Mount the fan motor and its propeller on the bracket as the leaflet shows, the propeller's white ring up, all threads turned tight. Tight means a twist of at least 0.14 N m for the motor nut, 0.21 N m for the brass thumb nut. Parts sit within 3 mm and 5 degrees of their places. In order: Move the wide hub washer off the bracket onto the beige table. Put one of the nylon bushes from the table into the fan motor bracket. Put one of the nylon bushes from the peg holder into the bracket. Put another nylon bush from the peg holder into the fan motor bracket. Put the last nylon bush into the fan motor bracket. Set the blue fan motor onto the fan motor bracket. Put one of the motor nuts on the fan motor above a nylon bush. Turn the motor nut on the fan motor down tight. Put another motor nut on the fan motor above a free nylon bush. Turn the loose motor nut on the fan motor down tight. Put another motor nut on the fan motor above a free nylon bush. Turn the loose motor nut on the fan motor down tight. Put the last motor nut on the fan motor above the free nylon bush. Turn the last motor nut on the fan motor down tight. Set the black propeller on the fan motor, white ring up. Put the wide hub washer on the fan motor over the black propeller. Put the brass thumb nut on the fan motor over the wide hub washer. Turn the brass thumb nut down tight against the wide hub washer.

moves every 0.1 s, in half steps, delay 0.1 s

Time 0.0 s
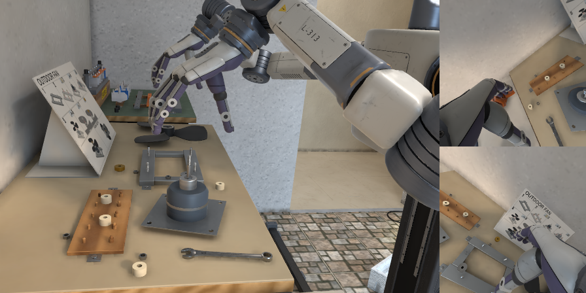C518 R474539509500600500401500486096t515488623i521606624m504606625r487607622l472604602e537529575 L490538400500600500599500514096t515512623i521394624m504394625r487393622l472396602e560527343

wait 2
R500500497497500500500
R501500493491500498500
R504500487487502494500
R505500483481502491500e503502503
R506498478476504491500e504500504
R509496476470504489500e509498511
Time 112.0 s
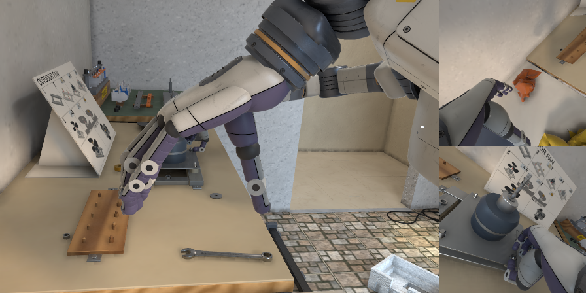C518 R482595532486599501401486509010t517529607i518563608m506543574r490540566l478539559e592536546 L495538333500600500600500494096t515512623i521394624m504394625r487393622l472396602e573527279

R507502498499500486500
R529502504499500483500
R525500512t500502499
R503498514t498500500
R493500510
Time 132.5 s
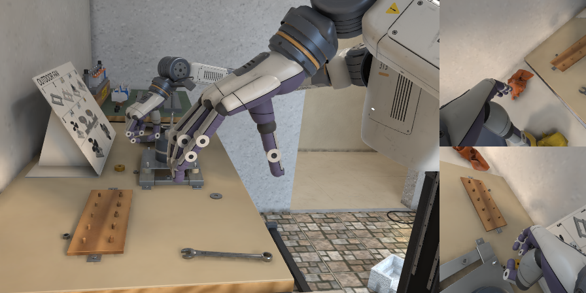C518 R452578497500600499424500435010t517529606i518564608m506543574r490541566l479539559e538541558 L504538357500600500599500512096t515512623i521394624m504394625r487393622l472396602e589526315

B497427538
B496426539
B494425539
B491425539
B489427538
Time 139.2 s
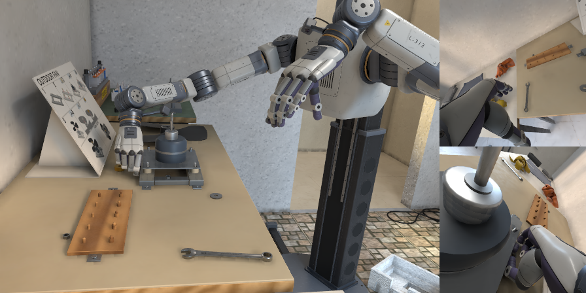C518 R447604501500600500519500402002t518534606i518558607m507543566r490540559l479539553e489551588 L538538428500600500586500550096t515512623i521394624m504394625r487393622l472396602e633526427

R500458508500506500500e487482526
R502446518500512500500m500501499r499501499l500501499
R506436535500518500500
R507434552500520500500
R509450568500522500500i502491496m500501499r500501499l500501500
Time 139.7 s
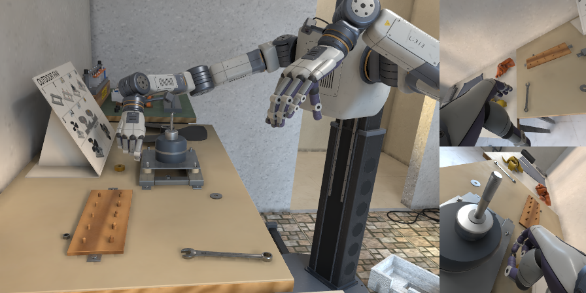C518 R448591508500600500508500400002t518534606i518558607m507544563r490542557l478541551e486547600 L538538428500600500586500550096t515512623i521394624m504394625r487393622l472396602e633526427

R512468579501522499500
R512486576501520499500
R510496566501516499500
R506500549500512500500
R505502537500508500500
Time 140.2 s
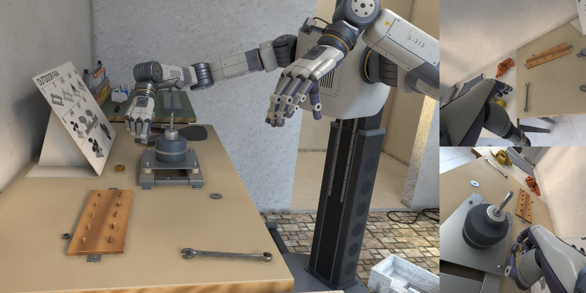C518 R450586524500600501493501400002t518534606i519557608m507545563r490543556l478542551e486547618 L538538428500600500586500550096t515512623i521394624m504394625r487393622l472396602e633526427

R502500518
R502500507501502499500
hold
hold
R500502500
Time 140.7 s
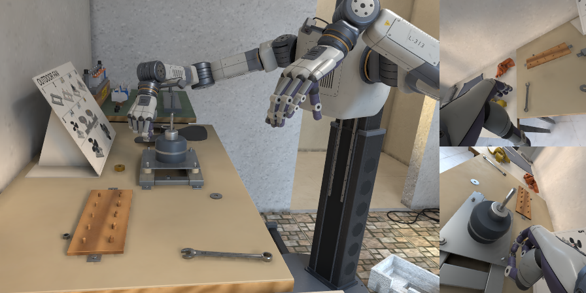C518 R451586527500600501490501400002t518534606i519557608m507545563r490543556l478542551e487547623 L538538428500600500586500550096t515512623i521394624m504394625r487393622l472396602e633526427

R500508503
R502518504e502500507
R502526504
R501524501
R501518501
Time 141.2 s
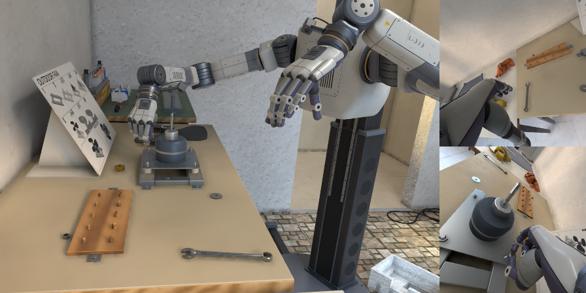C518 R451590528500600501491501400002t518534606i519557608m507545563r490543556l478542551e488547624 L538538428500600500586500550096t515512623i521394624m504394625r487393622l472396602e633526427

hold
hold
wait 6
R500504500
R503508500
R503512500
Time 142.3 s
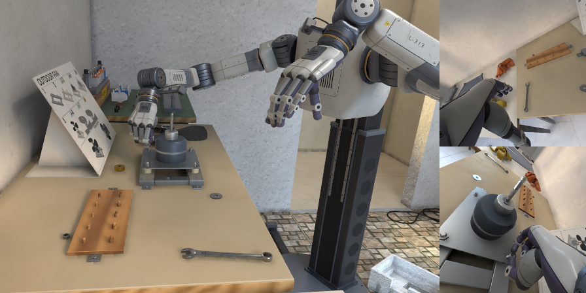C518 R451592528500600501491501400002t518534606i519557608m507545563r490543556l478542551e488548624 L538538428500600500586500550096t515512623i521394624m504394625r487393622l472396602e633526427

R500510500
R500510500
R500508500
hold
hold
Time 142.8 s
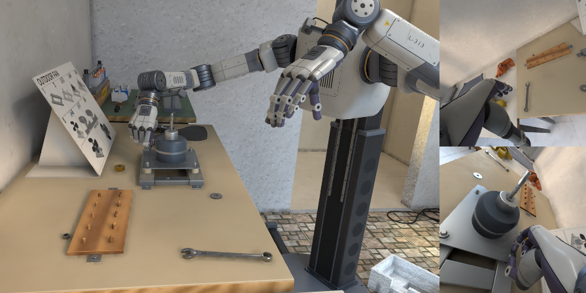C518 R451594528500600501491501400002t518534606i519558608m507545563r490543556l478542551e488549624 L538538428500600500586500550096t515512623i521394624m504394625r487393622l472396602e633526427

R500500500
hold
Rt502506497i501493496
Rt501502499i500498499
Rt500499500i500501500
Rt500496500i500503500
Rt500495501i500504500
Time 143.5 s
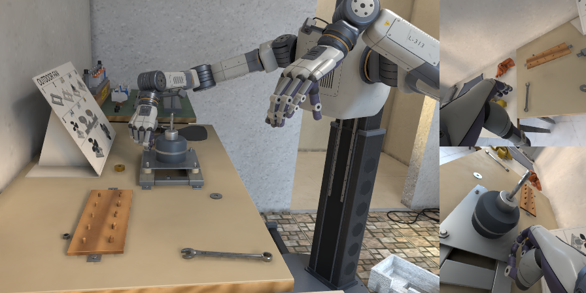C518 R451594528500600501491501400003t518534606i519558608m507545563r490543556l478542551e488549624 L538538428500600500586500550096t515512623i521394624m504394625r487393622l472396602e633526427

Rt500496500
Rt499500500i499503500m500499504r500499502l500499503
Rt500501500m500499506r500498506
R503500500499500501500l501498506
R511504499493500502500m500500506r500499503l500499503
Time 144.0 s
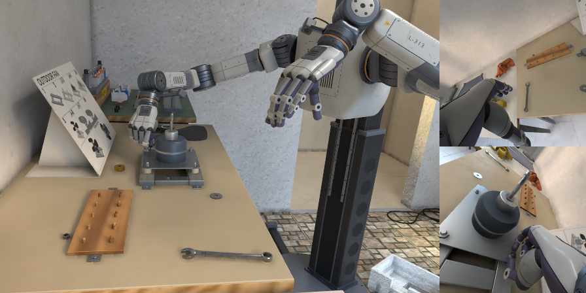C518 R452594528500600501491501400008t518530606i518563608m507544568r490541561l478541554e488549624 L538538428500600500586500550096t515512623i521394624m504394625r487393622l472396602e633526427

R519506503490500502500m500500506r500500502l500500503
R515506522500500500500r500500502l500500502
R503502535511502499500
R492500517515502498500r500500502
R485500489513500498500r500500502l500500501
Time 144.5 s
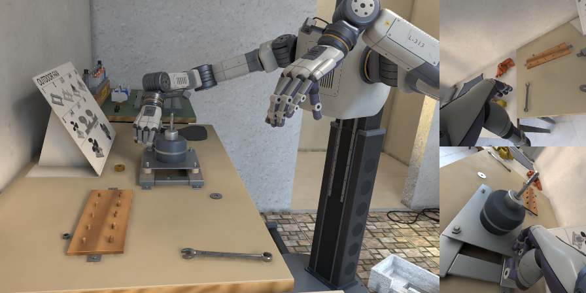C518 R454595532500600502490502401009t518530607i518564609m507544574r490541564l478540558e490549629 L538538428500600500586500550096t515512623i521394624m504394625r487393622l472396602e633526427

R479500484508500500500i499499499r500500502
R477500493i499499499
R478500504i499499499
R482502511l501499501
R489500515494500500500i500497499
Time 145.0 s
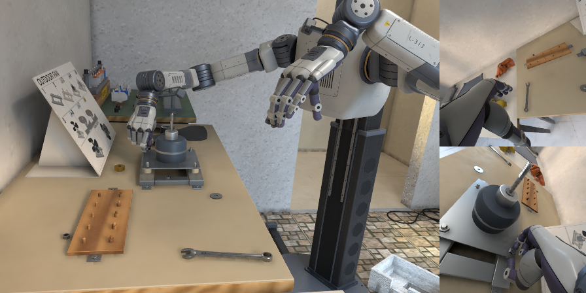C518 R449595530500600507490507401009t518530607i517565608m507544574r490541566l478540559e488548623 L538538428500600500586500550096t515512623i521394624m504394625r487393622l472396602e633526427

R493500510489500501500
R494500471477500501500
R497500435468500503500i500496499
R505500456470500503500i500499500
R513500504482500502500i500501500
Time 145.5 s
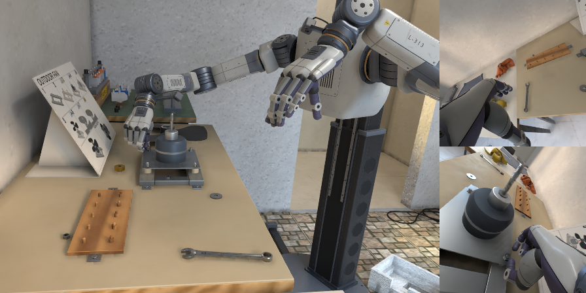C518 R448595524499600490490490401009t516529607i518562607m507544574r490541566l479539560e489551623 L538538428500600500586500550096t515512623i521394624m504394625r487393622l472396602e633526427

R522500523t502502499
R525500514497500500500
R525500499t504501500
R521500486t504501500
R515500481504500498500
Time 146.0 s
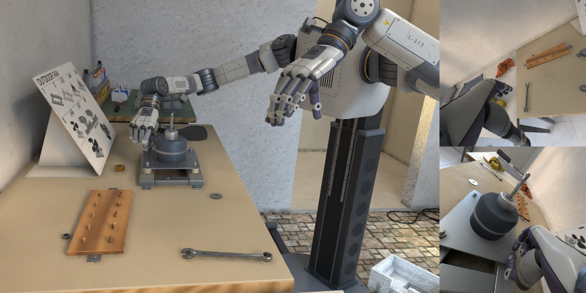C518 R452595526498599485490485402009t518530607i518563607m507544574r490541566l479539560e492553629 L538538428500600500586500550096t515512623i521394624m504394625r487393622l472396602e633526427

R509500487510500498500
R506500529523500499500t500502499
R502500566531500499500e491464524
R495500547530500497500t499500499
R488500495518500498500t498500500
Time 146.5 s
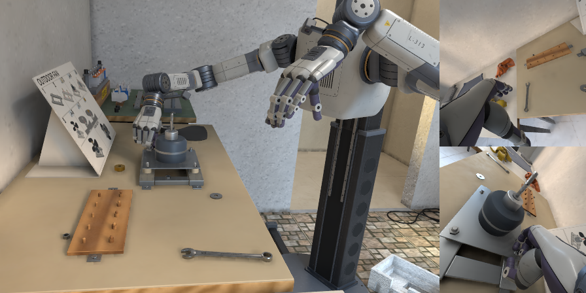C518 R454595533500600502490502401008t519532606i518564608m507544574r490541566l479539560e489548629 L539538428500600500586500550096t515512623i521394624m504394625r487393622l472396602e633526427

R479500475510500498500t498499500
R474502484
R473500503i499501501
R482500511
R488498516496500502500i499498500
